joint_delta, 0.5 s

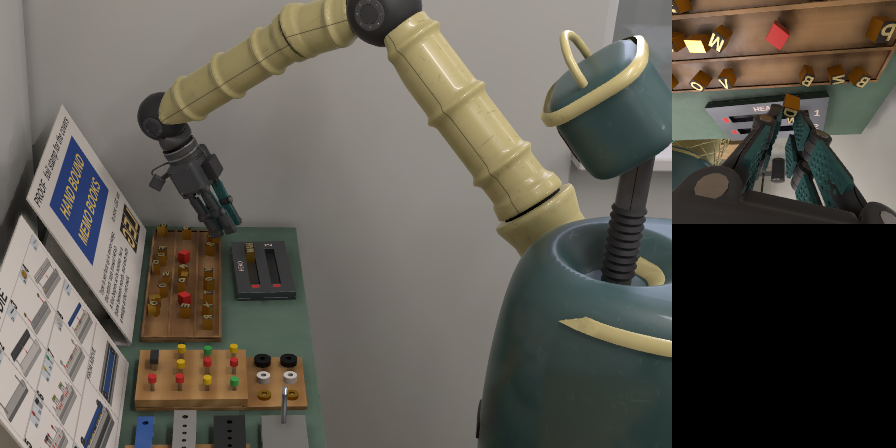R joints 140 14 -11 85 -16 -79 -5, 706 -476 90, -47 -9 -88, -5 -99 13, 16. Torso joints 443. Base. Camera 214 1326 997, 14 -89 -43, -98 -18 5

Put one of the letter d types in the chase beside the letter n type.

R524510400549746502866484 B500500500
